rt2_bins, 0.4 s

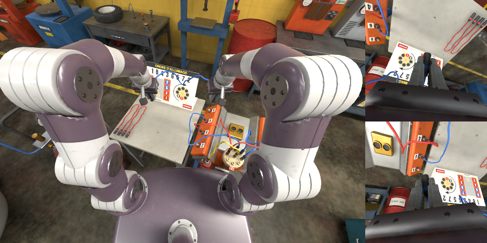R 464 -151 1258, 27 3 -96, -9 100 1, 15. L 469 146 1262, 30 -3 -95, 10 100 0, 15. Base. Head 0 57. Camera 11 -4 1748, 54 0 -84, 0 -100 0

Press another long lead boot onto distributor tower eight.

0 128 128 128 128 128 128 255 128 128 128 128 128 128 255 130 86 146 128 128
